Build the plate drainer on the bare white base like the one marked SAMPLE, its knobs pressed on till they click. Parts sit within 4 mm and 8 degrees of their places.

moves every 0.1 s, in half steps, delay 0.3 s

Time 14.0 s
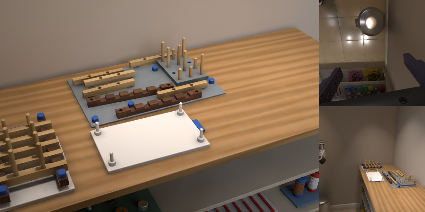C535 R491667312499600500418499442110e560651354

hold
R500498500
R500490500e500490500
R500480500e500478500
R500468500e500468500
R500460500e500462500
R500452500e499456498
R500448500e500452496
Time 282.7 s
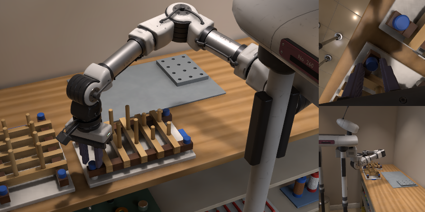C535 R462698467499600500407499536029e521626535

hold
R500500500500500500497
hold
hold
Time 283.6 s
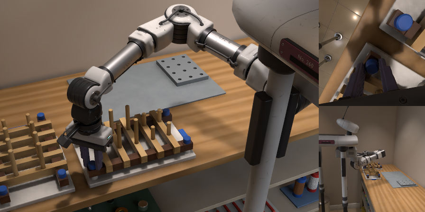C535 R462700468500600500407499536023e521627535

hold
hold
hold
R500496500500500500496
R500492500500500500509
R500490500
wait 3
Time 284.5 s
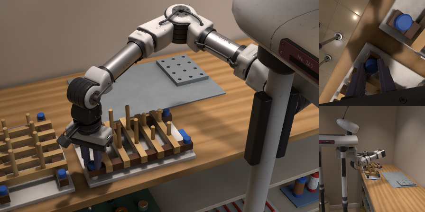C535 R462700468500600500407500536021e521627535

hold
hold
R500498500500500500511
hold
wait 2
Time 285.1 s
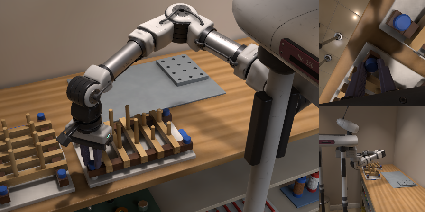C535 R462698468499600500407499536021e521626535

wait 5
R502492499
R502480499
R500466500
R500452500
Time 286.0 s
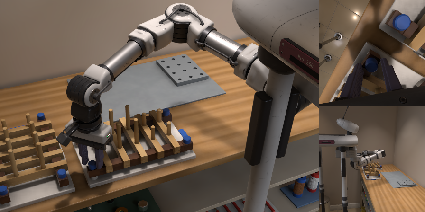C535 R462698468499600500407499536032e521626535

R504430500
R514412500500500500540
R524398501500500500540
R532398501499500498540e523470509
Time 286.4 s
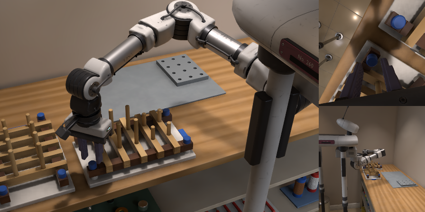C535 R462692467499600500407499536032e522623535

R532408498499500498540e515488509
R529424500500502500540e514488507
R522446500500500500540
R514466500502500499535
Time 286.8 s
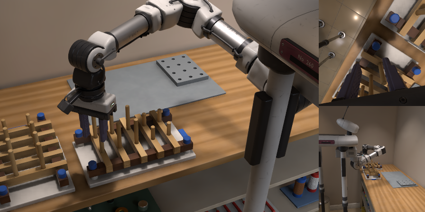C535 R467672467499600500407499536046e526614536

R507484500
hold
hold
hold
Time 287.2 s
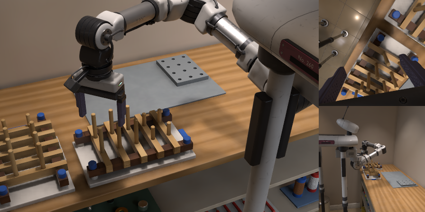C535 R471660467499600500407499536104e529612537

hold
hold
hold
hold
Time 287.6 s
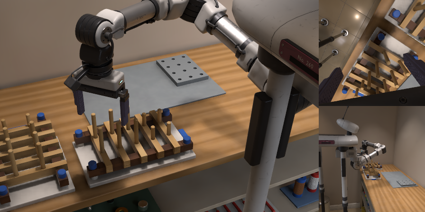C535 R472659467500600501407500536110e529611536

hold
hold
hold
hold
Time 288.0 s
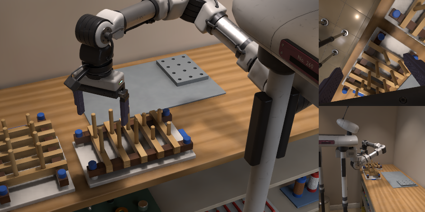C535 R472659467500600501407500536110e529611536

done
